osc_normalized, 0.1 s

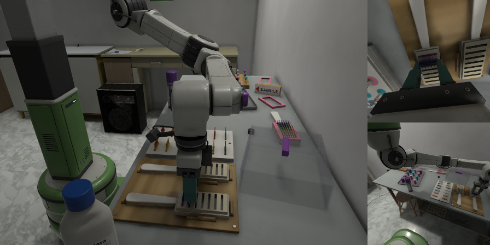R 627 -536 911, 0 0 -100, 0 100 0, 42. Base. Camera 690 -987 1314, -15 88 -45, 99 15 -3

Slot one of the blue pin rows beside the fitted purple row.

[-0.001, 0.000, -0.011, 0.000, 0.000, 0.000, 0.20, 0.000, 0.000, 0.000]
